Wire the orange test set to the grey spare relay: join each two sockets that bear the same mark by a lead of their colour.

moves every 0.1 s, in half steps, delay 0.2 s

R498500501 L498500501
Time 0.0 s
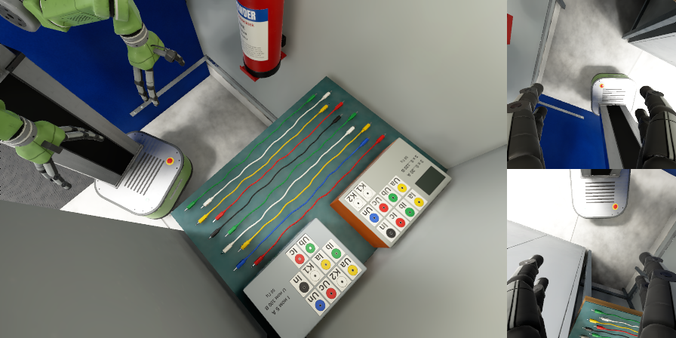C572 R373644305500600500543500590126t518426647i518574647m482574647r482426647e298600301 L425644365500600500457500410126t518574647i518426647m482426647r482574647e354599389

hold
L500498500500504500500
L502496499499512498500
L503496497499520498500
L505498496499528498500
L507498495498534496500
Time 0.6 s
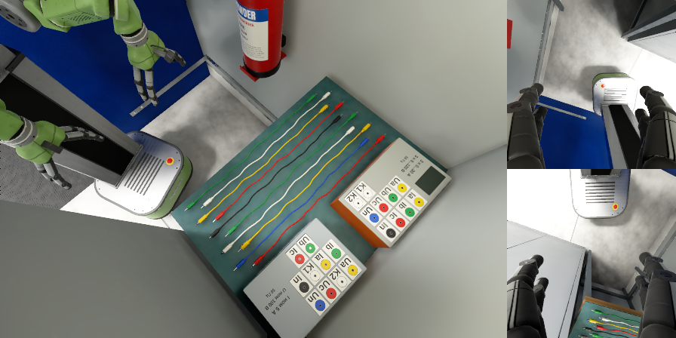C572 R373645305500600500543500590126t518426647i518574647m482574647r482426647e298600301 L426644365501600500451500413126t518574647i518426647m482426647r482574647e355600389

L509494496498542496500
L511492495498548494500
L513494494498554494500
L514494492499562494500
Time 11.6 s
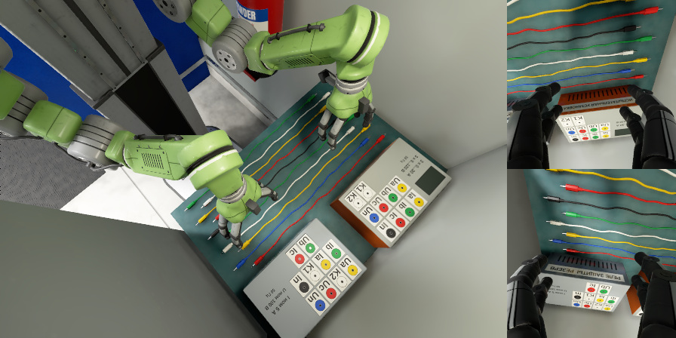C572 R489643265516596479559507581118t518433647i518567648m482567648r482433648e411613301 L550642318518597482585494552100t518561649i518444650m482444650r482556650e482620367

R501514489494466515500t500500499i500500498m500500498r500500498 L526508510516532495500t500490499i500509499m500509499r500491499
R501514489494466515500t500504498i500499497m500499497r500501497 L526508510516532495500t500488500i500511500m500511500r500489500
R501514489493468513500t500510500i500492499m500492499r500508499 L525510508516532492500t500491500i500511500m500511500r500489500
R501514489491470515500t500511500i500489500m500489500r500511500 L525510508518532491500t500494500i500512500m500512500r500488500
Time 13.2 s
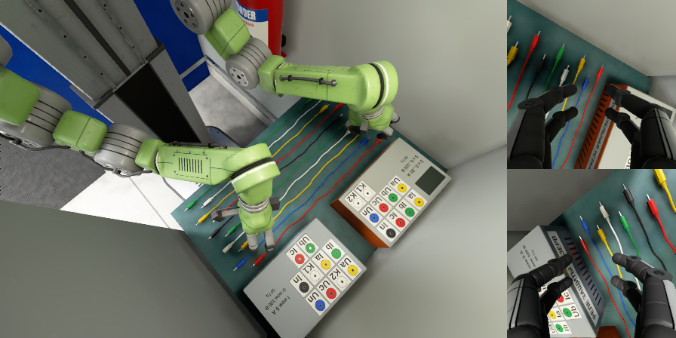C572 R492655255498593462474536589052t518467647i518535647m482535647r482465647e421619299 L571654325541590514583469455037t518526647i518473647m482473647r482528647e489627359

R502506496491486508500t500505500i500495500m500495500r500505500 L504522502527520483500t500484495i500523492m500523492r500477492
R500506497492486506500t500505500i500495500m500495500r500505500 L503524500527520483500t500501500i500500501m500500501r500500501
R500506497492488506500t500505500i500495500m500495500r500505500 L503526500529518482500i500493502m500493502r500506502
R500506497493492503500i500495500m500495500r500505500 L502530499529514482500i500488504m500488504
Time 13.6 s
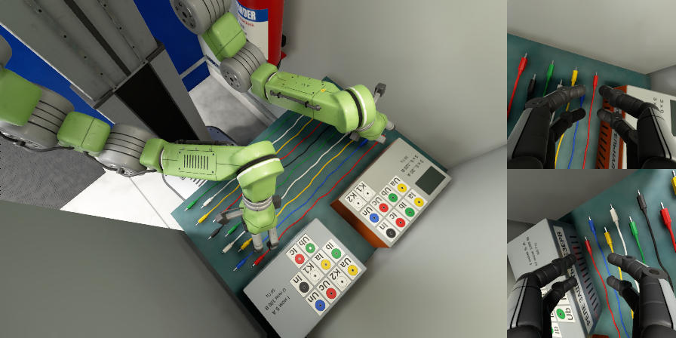C572 R492656254497590456461540583040t518473647i518529647m482529647r482471647e422620300 L574658325554581523571471436008t518513644i518489643m482489643r482512643e485630359

R499504498493492503500t500509497i500487496m500487496r500513496 L500532497530512483500
R499502498494494502500t500519493i500473490m500473490r500527490 L500532497533510484500
R500500500496496501500t500501500i500498500m500498500r500502500 L500532497536508487500
Rt500493502i500507503m500507503r500493503 L500530497535506489500
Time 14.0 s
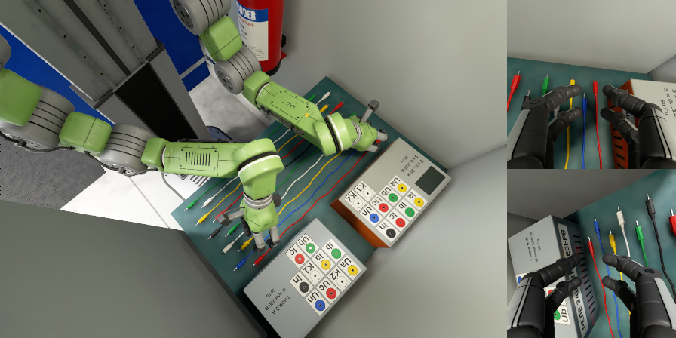C572 R493658253497587451454542578023t518481645i518520645m482520645r482480645e422622301 L575665325566567534561479423028t518522646i518478647m482478647r482521646e481632360

R498500501t500489504 L502530496534504491500
L500524497528502493500
L499516498520502496500
hold
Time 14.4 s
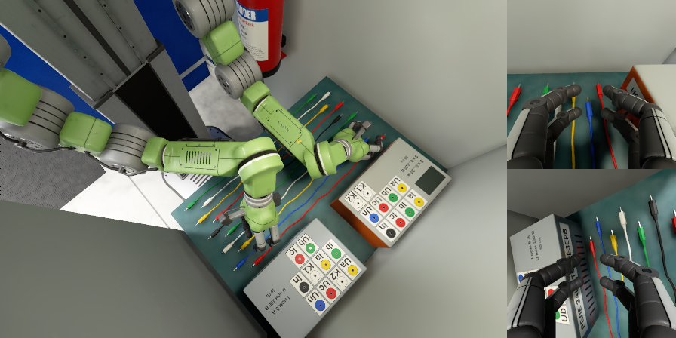C572 R493658253497586450454543577026t518479646i518520646m482520646r482480646e421622301 L576671324572551547557495418028t518522646i518478647m482478647r482522646e481632356

L498500501502500499500
hold
L498500501500500500500
hold
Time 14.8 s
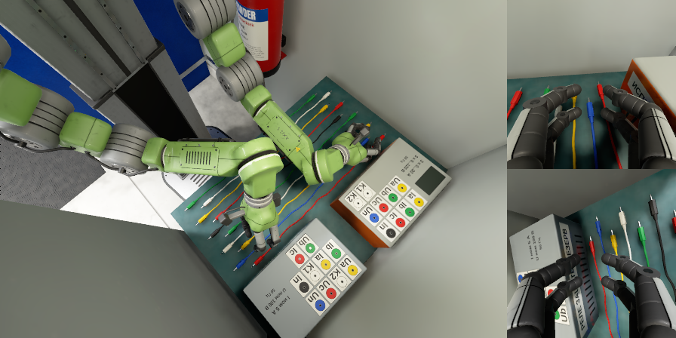C572 R493658253497586450454543577027t518478647i518522646m482522646r482478646e421622301 L576672324573547549556500417028t518522646i518478647m482478647r482522646e482631353

Lt500498500i500503500m500503500r500498500
L500510503500502500500t500496500i500505500m500505500r500496500
L501522504500504500500t500496500i500505500m500505500
L501530504500504500500t500496500i500505500m500505500r500496500
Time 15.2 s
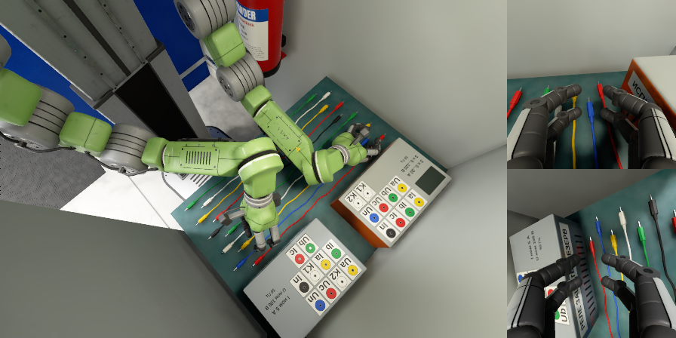C572 R493658253497586450454543577027t518478647i518522646m482522646r482478646e421622301 L576673324573547549556500417026t518521646i518479647m482479647r482521646e482631353

L500528503t500496500r500496500
L498520501t500491497i500514495m500514495r500487496
L497512500t500499500i500501500m500501500r500499500
L497506500t500494498i500511496m500511496r500490497
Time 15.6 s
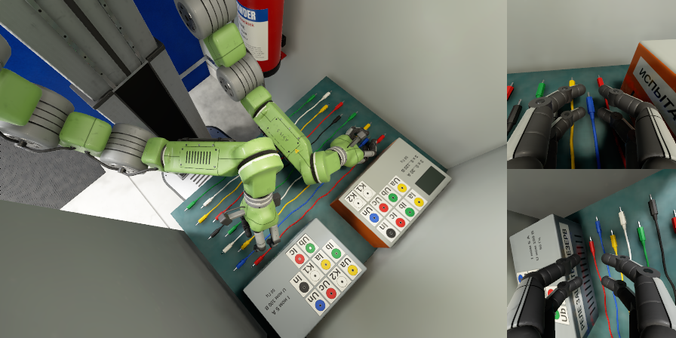C572 R493658253497586450454543577027t518478647i518522646m482522646r482478646e421622301 L576679325574547548554500416015t518516646i518485647m482485647r482516646e483631353

L497506503t500493498i500510496m500511496r500490496
Lt500497499i500504498m500505498r500496498
L497504503i500501500m500503499r500496499
Lt500499500i500501500m500505499r500494498
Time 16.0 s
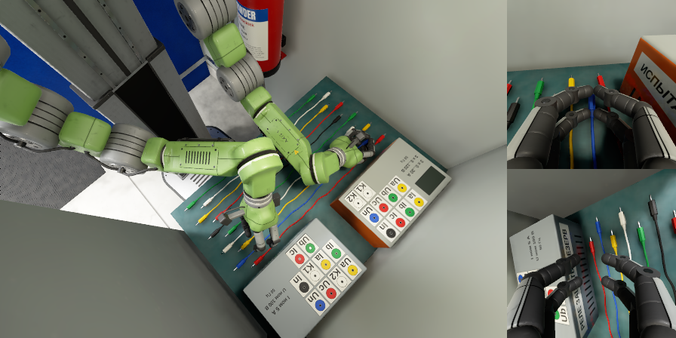C572 R493658253497586450454543577027t518478647i518522646m482522646r482478646e421622301 L576680325574547548554500416000t518509644i518496643m482492644r482511645e483631353

L498504501t500497499i500504499m500506498r500492498
Lt500496499i500505498m500508497r500491497
Lt500495498i500506498m500510496r500490496
Lt500495498i500507497m500511495r500488495
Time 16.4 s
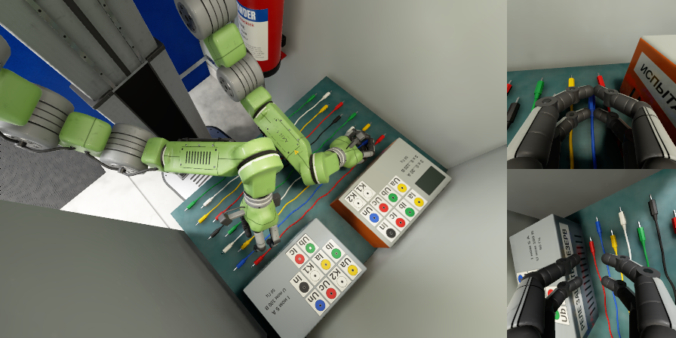C572 R493658253497586450454543577027t518478647i518522646m482522646r482478646e421622301 L576680325574547548554500416000t518509644i518496643m482492645r482510645e483631353

Lt500494498i500508497m500512495r500487495
Lt500493497i500509496m500513494r500486494
Lt500492497i500511495m500515493r500485493
Lt500491496i500512494m500516493r500483493
Lt500490496i500513494m500518492r500482492
Lt500489495i500514493m500519491r500481491
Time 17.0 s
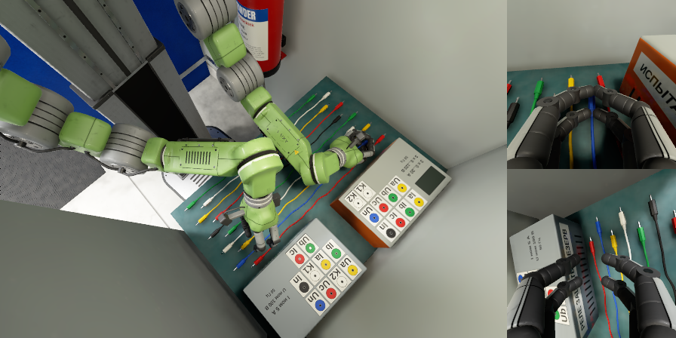C572 R493658253497586450454543577027t518478647i518522646m482522646r482478646e421622301 L576680325574547548554500416000t518508644i518497643m482493645r482510645e483631353

Lt500488495i500516492m500520490r500479490
Lt500487494i500518491m500521489r500478489
Lt500486493i500519490m500523488r500476488
Lt500485492i500520488m500524487r500475487
Lt500484492i500521487m500525486r500474486
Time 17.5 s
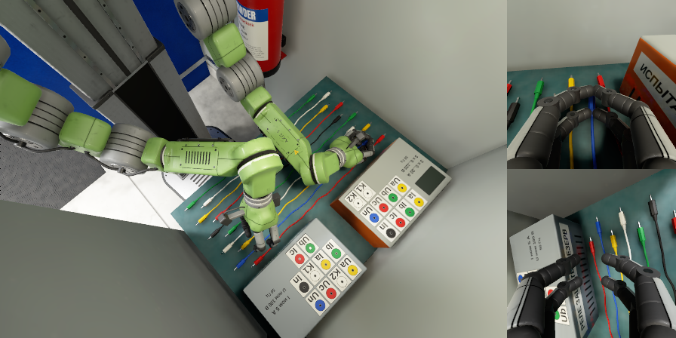C572 R493658253497586450454543577027t518478647i518522646m482522646r482478646e421622301 L576680325574547548554500416000t518507645i518497644m482493645r482509645e483631353

Lt500483491i500522486m500527485r500473485
Lt500483490i500523485m500528483r500472484
Lt500482490i500525485m500529483r500471484
Lt500481489i500525484m500530482r500470482
Lt500480489i500526483m500531481r500469481
L498498504t500480488i500527482m500532480r500468480
L498490504t500479487i500528481m500533478r500467479
L500480503t500478487i500529480m500534477r500465478
L498476501t500477486i500530479m500535476r500464477
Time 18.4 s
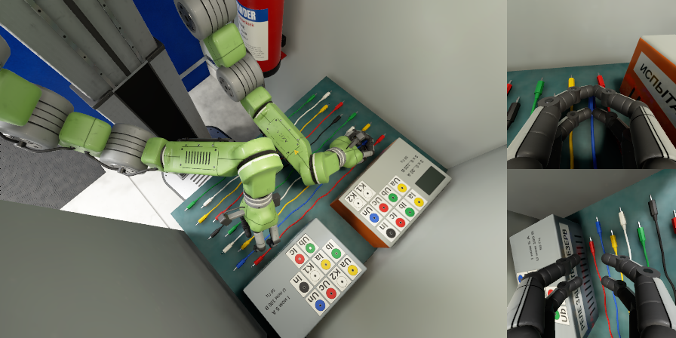C572 R493658253497586450454543577027t518478647i518522646m482522646r482478646e421622301 L576680325574547548554500416000t518507645i518497644m482493645r482509645e483631353

Li500531478m500535475r500464476
Lt500476485i500532477m500537474r500463475
Lt500475484i500533475m500538472r500462473
Li500534475r500461473
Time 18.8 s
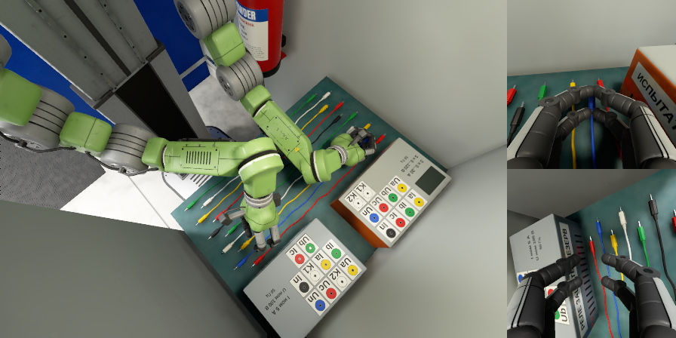C572 R493658253497586450454543577027t518478647i518522646m482522646r482478646e421622301 L576676325574547548554500416000t518506645i518497644m482493645r482509645e482631354

Lt500474483i500535474m500539470r500460471
Lt500473482i500535473m500540469r500459470
L498496501i500536472m500541468r500459469
L500496500t500472481i500537471m500542467r500458468
Lt500471480i500538470m500542466r500457467
Lt500471479i500538468m500543464r500456465
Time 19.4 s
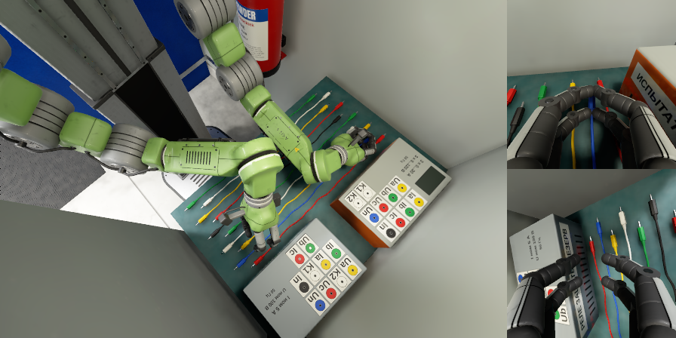C572 R493658253497586450454543577027t518478647i518522646m482522646r482478646e421622301 L576676325574547548554500416000t518506645i518497643m482493645r482509645e482631354

Lt500470478i500539467m500544463r500456464
Lt500469478i500540466m500545462r500455463
L497492503496502501500t500469478i500540465m500545461r500454462
L498482507486502501500t500469477i500541464m500546460r500454461
L500474510477498503500t500468476i500542463m500546459r500453460
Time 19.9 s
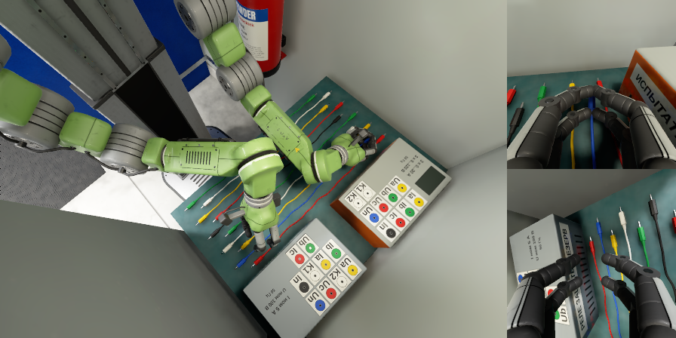C572 R493658253497586450454543577027t518478647i518522646m482522646r482478646e421622301 L576676325574547548554500416000t518506644i518497643m482493645r482509645e482631354

L502468512469496507500t500467475i500542461m500547457r500452458
L503466513466496509500i500543460m500547456r500452457
L506468513465496511500t500466474i500543459m500548455r500451456
L507470512466494512500t500466473i500544458m500549454r500451455
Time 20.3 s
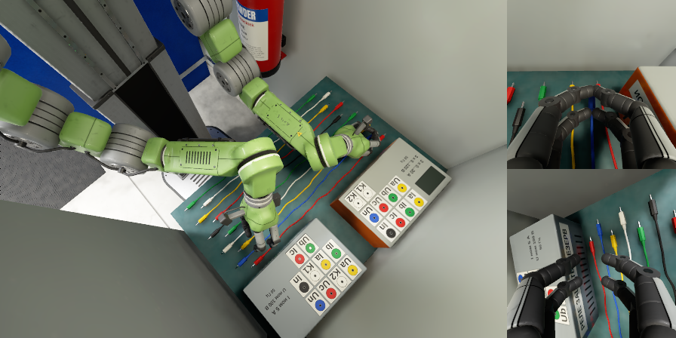C572 R493658253497586450454543577027t518478647i518522646m482522646r482478646e421622301 L577671326572558539555486418000t518506644i518497643m482493645r482509645e480633359

R497500500498498501500 L507472512466492512500
R499502498495494507500 L506474513469490512500
R499506498490486516500 L506476513472490513500
R499510498488480523500 L507478512474488513500
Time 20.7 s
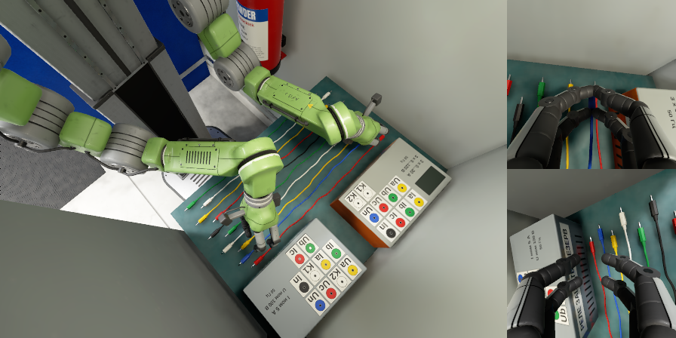C572 R493658253497586449452544576027t518478647i518522646m482522646r482478646e421622301 L578665329564572525561471426000t518506644i518497643m482493645r482509645e480633363

R500512500485478525500 L507482512474486513500
R500514500483480527500 L507484512473486514500
R500514500484482528500 L506484513474484516500
R497514500484484528500 L507484515474480516500
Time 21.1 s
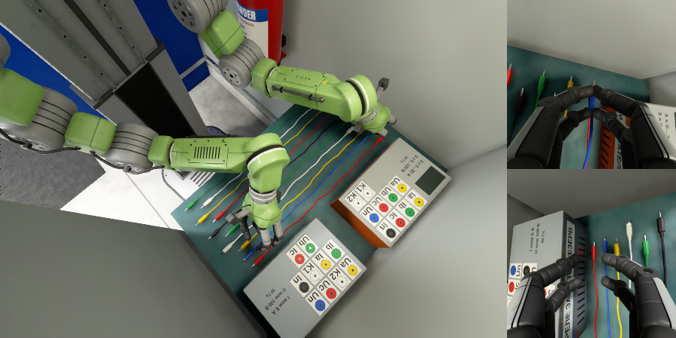C572 R493660252491579440435541564027t518478647i518522646m482522646r482478646e423623302 L580662331555582515570464438000t518506644i518497643m482493645r482509645e484631364

R497516500486486527500 L507486515474478516500e530492502
R500518500487488529500 L506490513474478516500e528492503
R500518500489490527500 L506492513476476515500e525490505
R500518500489490527500 L506492511480480511500e519490505
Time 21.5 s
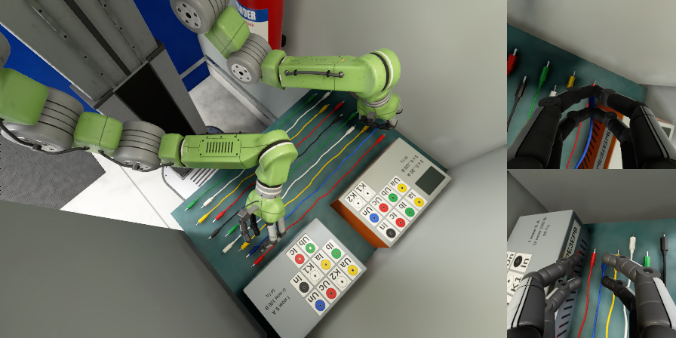C572 R493664252482569430421532552027t518478647i518522646m482522646r482478646e427624303 L581659333544590505582463457000t518506644i518497643m482493645r482509645e489629365

R499522498488490530500 L502496506488488507500e513496503
R500524500488492533500 L498498501494494502500
R500526500489492534500 L497498500
R499524498493494529500 L497498500500500500500
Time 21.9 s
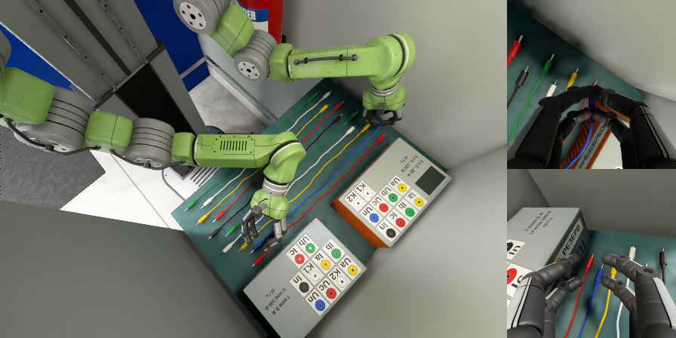C572 R493668252473558423412517544027t518478647i518522646m482522646r482478646e432624304 L582659335537593499589464472000t518506644i518497643m482493645r482509645e493628366

R499518498495496522500
R497510500499498514500
R497504500
hold
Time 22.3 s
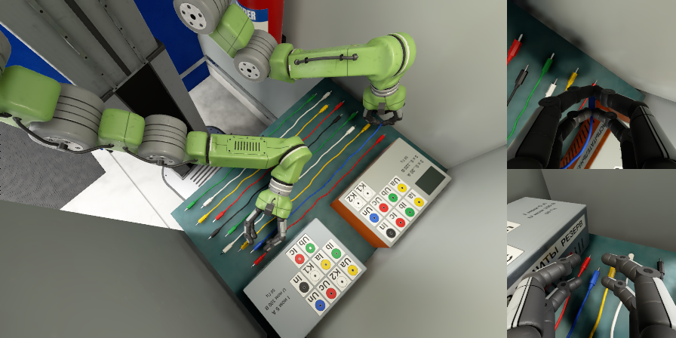C572 R493672251465547419408501540027t518478647i518522646m482522646r482478646e440622305 L583659335537593499589464472000t518506644i518497643m482493645r482509645e493628366

hold
hold
hold
R498510494t500505500i500496500m500496500r500504500
R497522490500502500500
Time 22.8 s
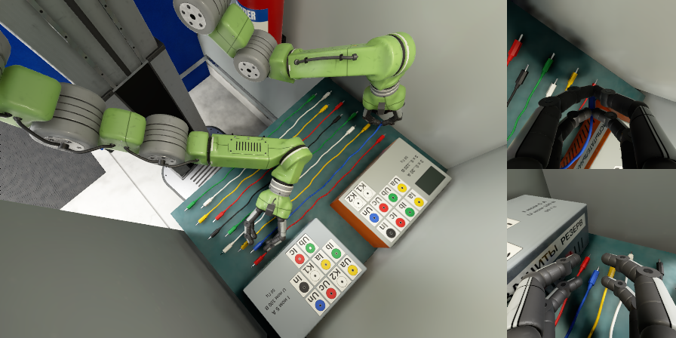C572 R493673251465547419408500540027t518478647i518522646m482522646r482478646e441621305 L582659335537593499589464472000t518506644i518497643m482493645r482509645e493628366

R497528493t500505500i500496500m500496500r500504500
R497528497t500503499i500495499m500495499r500505499
R496520498t500513495i500481493m500481493r500519493
R497512500t500503499i500496499m500496499r500504499
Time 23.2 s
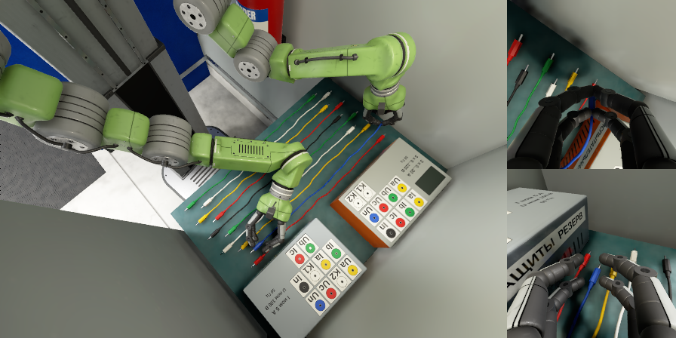C572 R493677250464547419409500541018t518483647i518518646m482518646r482482646e443621304 L583659335537593499589464472000t518506644i518497643m482493645r482509645e493628366

R496508501t500510497i500487495m500487495r500513495
R497506500t500496503i500505504m500507503r500493503
R497504500t500500502i500502503r500494503
R497502500t500500502i500502503
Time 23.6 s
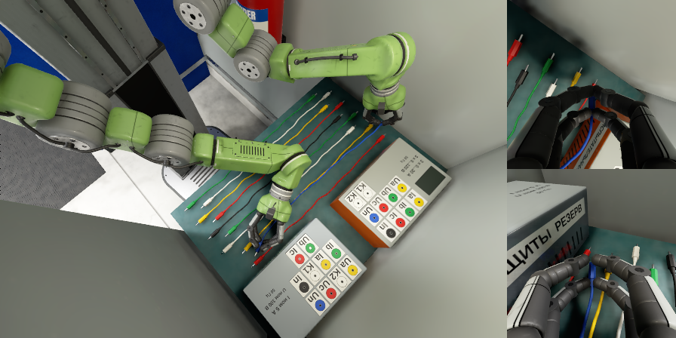C572 R493680250464547419409500541000t518492644i518506643m482509644r482491644e445620304 L582658335537593499589464472000t518506644i518497643m482493645r482509645e493628366

Rt500503501i500498501
Rt500504501i500496501
Rt500504500i500496500
Rt500505500i500495500
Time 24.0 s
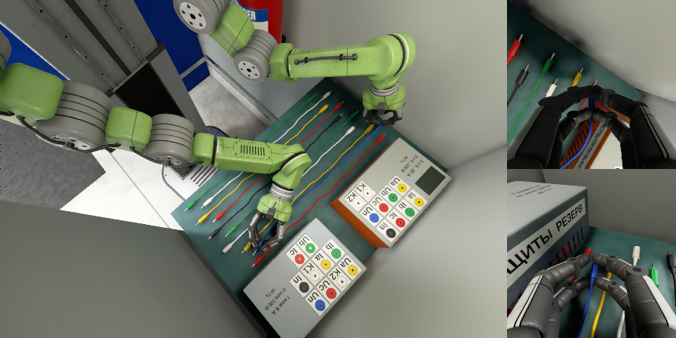C572 R494680250464547419409500541001t518492646i518508646m482512645r482489645e445620304 L582659335537593499589464472000t518506644i518497643m482493645r482509645e493628366

Rt500506500i500494500
Rt500506499i500494499
Rt500506497i500491496m500497500r500503500
Rt500520489i500471483m500478490r500523490
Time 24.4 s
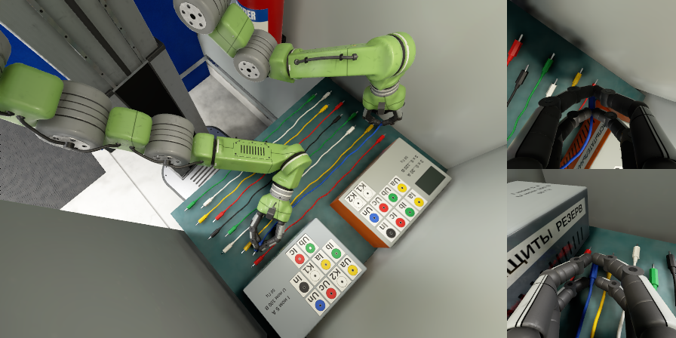C572 R494680250464547419409500541000t518495648i518507648m482512645r482489645e445620304 L582659335537593499589464472000t518506644i518497643m482493645r482509645e493628366

Rt500533477i500455464m500460474r500540473
Rt500536473i500451457m500458468r500542467
R494504499t500536472i500451455m500458466r500541466
Rm500457465r500542465
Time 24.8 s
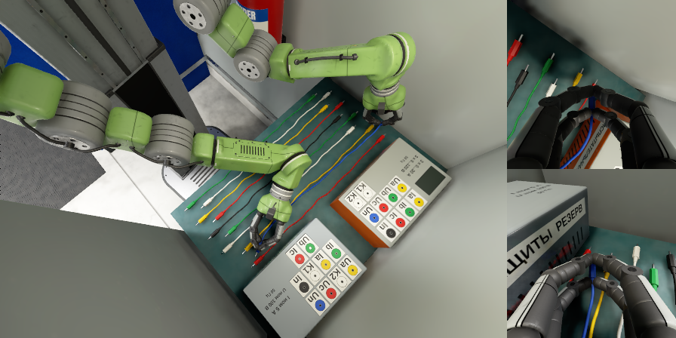C572 R494680250464547419409500541000t518497647i518506648m482509644r482493644e445620304 L582659335537593499589464472000t518506644i518497643m482493645r482509645e493628366

Rt500536471i500450453m500456464r500543464
R496500498500500497500i500449452m500456463r500544463 L497496500
R493492498501502489500t500537470i500449451m500455462r500544462 L497492500
R492478496504502479500t500537469i500448449m500454461r500545460 L496486498
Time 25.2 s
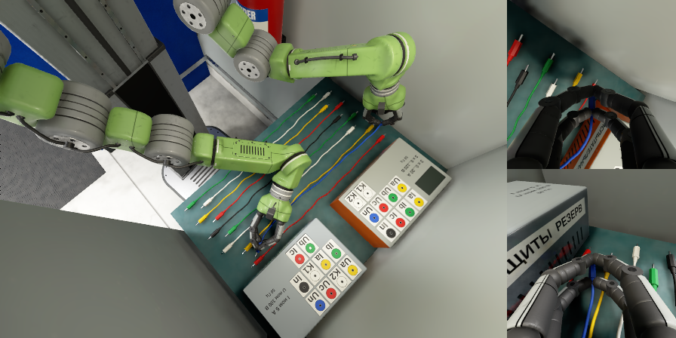C572 R493680250464547419409500541000t518498646i518506648m482509644r482493644e445620304 L582659335537593499589464472000t518506644i518497643m482493645r482509645e493628366

R490464498507504471500i500448448m500454460r500545459 L495480497497500500500
R490456498508506465500t500538468i500447447m500453459r500546458 L493476498497498500500
R490452498509506464500i500447446m500453458 L493474498497498500500
R492450496511506466500t500538468 L493476495496498501500
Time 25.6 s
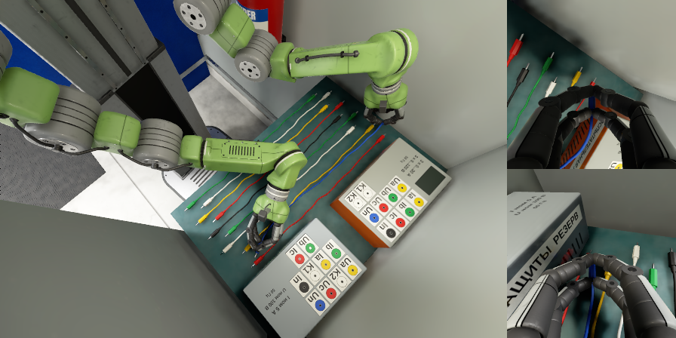C572 R493675249471556422411514543000t518498646i518506648m482509645r482493644e437623304 L582656335537593498589464473000t518506644i518497643m482493645r482509645e494627366

R493450495514508466500 L495476491494496502500
R493448495515510467500 L494476489494496502500
R492448493515512467500 L491474489494496502500
R493448495515514467500 L491474489494496502500
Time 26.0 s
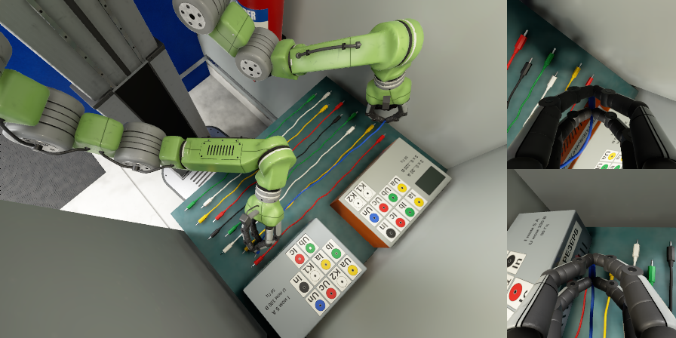C572 R492665249484569429419532550000t518498646i518506648m482509645r482493644e426625303 L581651333536593496590464476000t518506644i518497643m482493645r482509645e495626365

R493450495514516470500 L491476489494494502500
R493450495516518472500 L490476488494494502500
R496454495516518472500 L490476488494494502500
R496456495516520472500 L490476488494494502500
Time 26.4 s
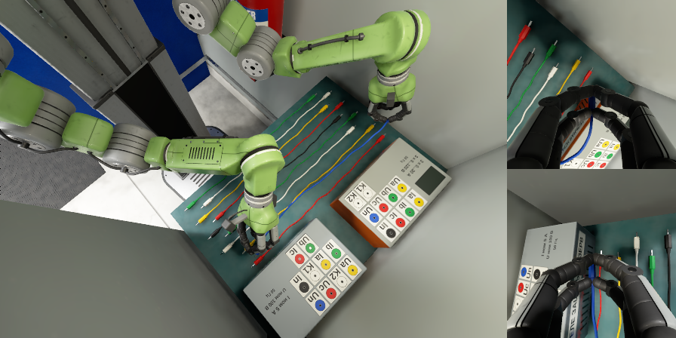C572 R491654248494579439434543562000t518498646i518506648m482509645r482493644e421623302 L580646331535593493592465481000t518506644i518497643m482493645r482509645e496624364

R497460497517520473500 L491478486493494503500
R497464497517522473500 L490480488493494503500
R497468497515524475500 L490480488491494502500
R499472498515524475500 L490480488491492502500
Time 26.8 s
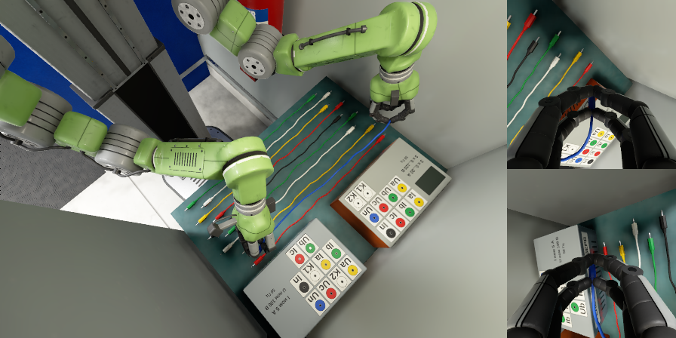C572 R491646248503586449453546575000t518498646i518506648m482509645r482493644e420620300 L578641328533594490593466487000t518506644i518497643m482493645r482509645e497622363

R499474498514524476500 L491480486491490505500
R503476497514526476500 L491484482489488506500
R506480498512528477500 L491484479488486504500
R507482499512526477500 L491484479485484504500
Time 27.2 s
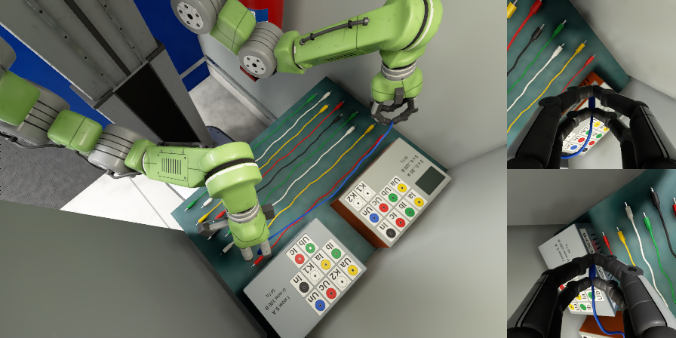C572 R492640247511590458477544587000t518498646i518506648m482509645r482493644e420618298 L577638325531594486594468495000t518506644i518497643m482493645r482509645e498620363

R507480497512526477500 L491484479484482505500
R507480497512528477500 L490486478484482505500
R510482497510528477500 L488486476484480505500
R512484498510530477500 L490486475482480507500
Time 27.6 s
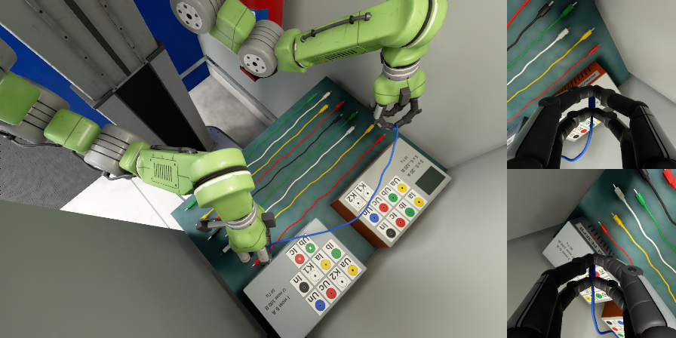C572 R494636247518591463502537593000t518498646i518506648m482509645r482493644e419615297 L575635320530593480595471510000t518506644i518497643m482493645r482509645e498618362

R513484497510530477500 L490484475482480507500
R513484497510528477500 L490486475483478504500
R515484496508528478500 L489488473483478504500
R516484497508530478500 L489486470481478505500
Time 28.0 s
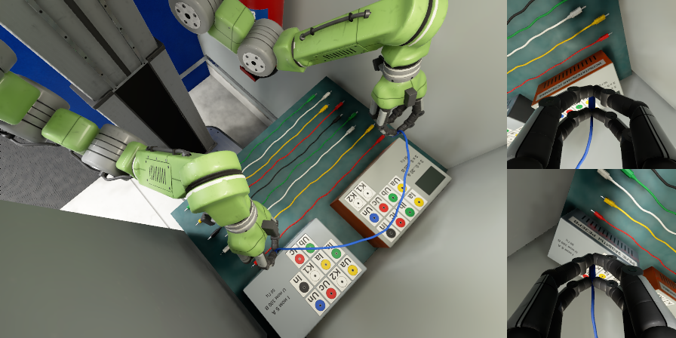C572 R497633246526590465528528592000t518498646i518506648m482509645r482493644e420614296 L573632314530592473594478528000t518506644i518497643m482493645r482509645e498617361

R517484496507530477500 L488486469481476505500
R517486496505530478500 L485486466481476505500
R520486496505530478500 L484486464480476504500
R527484496505530478500 L479486455481476502500
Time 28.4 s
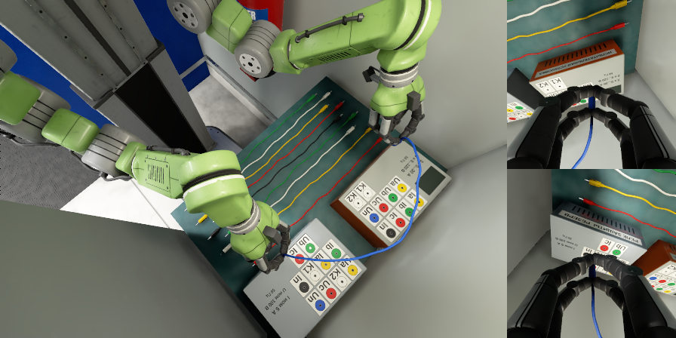C572 R501630245532587464551516584000t518498646i518506648m482509645r482493644e420613295 L571630307532589466588486546000t518506644i518497643m482493645r482509645e496617361

R539484497505526481500 L468488438481478502500
R552486507503522485500 L457486424483480501500
R568490533501516486500 L447488425487486500500
R573492552500510490500 L444492434490490500500
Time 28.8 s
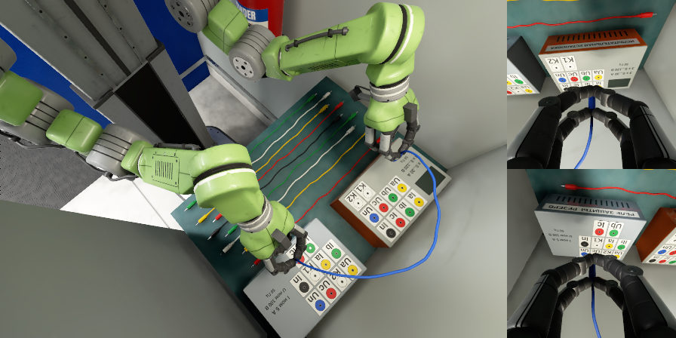C572 R509627244537584460569504572000t518498646i518506648m482509645r482493644e423613295 L566627296536584460578496562000t518506644i518497643m482493645r482509645e493618359

R554494551 L452496457
R533494538500502497500 L468496477
R515498521 L484496493
L493498498
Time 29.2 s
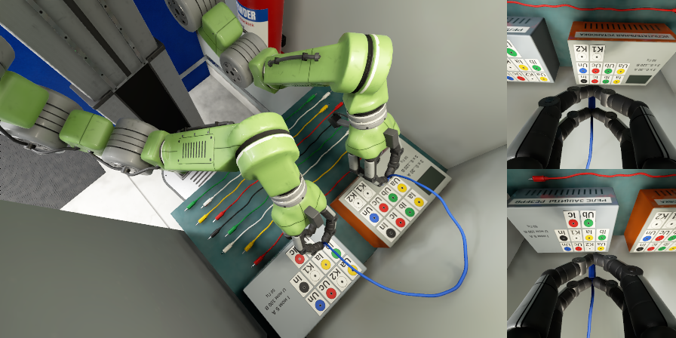C572 R522625253538582457574501567000t518498646i518506648m482509645r482493644e432610297 L556626283539582458574500567000t518506644i518497643m482493645r482509645e487618355

hold
hold
hold
hold
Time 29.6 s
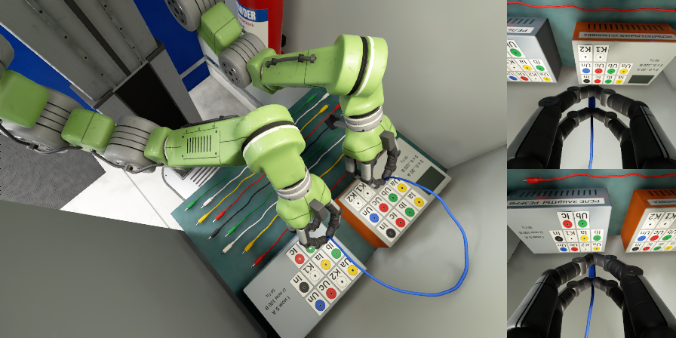C572 R524625255539582457574500567000t518498646i518506648m482509645r482493644e433609298 L555625283539582457574500567000t518506644i518497643m482493645r482509645e487618354

R497498477 L504498492
R497498451 L508498481501500502500
R498502427501500502500 L512500470
R501502412 L517502463503500503500
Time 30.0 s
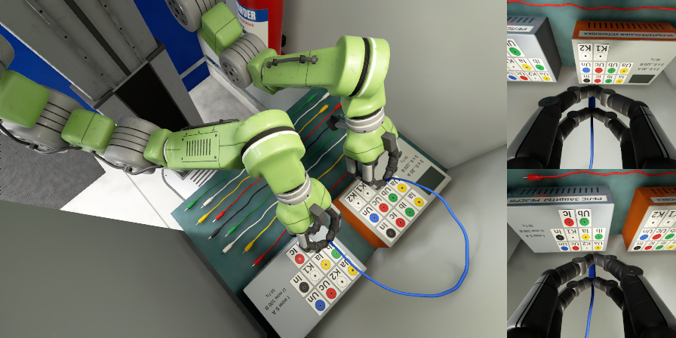C572 R524625251539582457574500567000t518498646i518506648m482509645r482493644e433609297 L556625282538582457574500567000t518506644i518497643m482493645r482509645e487618354

R498504406 L517504461503500503500
R498508409500500500500 L517506463504500502500
R498520414 L515518467504500502500
R497530423498500501500 L513530469503500503500
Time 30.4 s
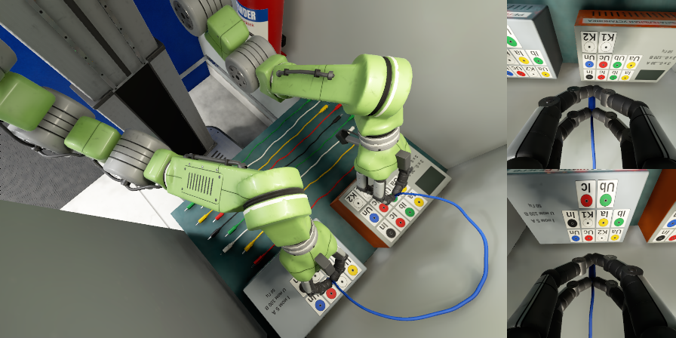C572 R524627233538583458574500567000t518498646i518506648m482509645r482493644e436607289 L560626274536584459574500567000t518506644i518497643m482493645r482509645e491614348

R496536447 L509538480
R499534473 L502534490500500500500
R498522491 L499520498
hold
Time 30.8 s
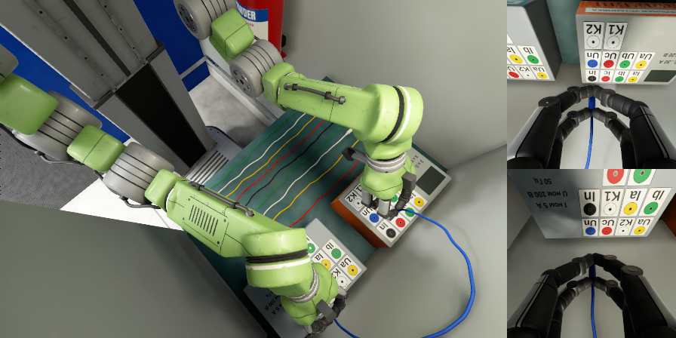C572 R524633218537583458574501567000t518498646i518506648m482509645r482493644e438607282 L563634268535585461574500567000t518506644i518497643m482493645r482509645e494613344

R497498503500500500500
R498498504
hold
R498502501 L500502500
